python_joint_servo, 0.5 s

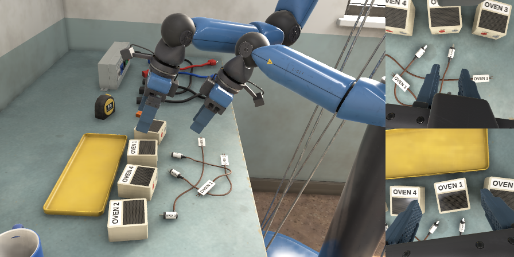R joints -40 21 79 -9 -82 -153, 524 112 981, 33 8 -94, 22 -98 -1, 94. L joints -31 -18 120 -13 -77 29, 391 90 969, 47 -2 -88, -4 -100 0, 33. Torso joints 832. Camera 333 808 1368, 9 -86 -50, -99 -13 6
right.servo_j([-0.697, 0.365, 1.386, -0.154, -1.439, -2.666])
right.gripper.move(0.094)
left.servo_j([-0.534, -0.319, 2.088, -0.230, -1.340, 0.501])
left.gripper.move(0.033)
torso.move(0.832)

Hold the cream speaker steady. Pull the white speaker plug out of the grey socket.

finish()
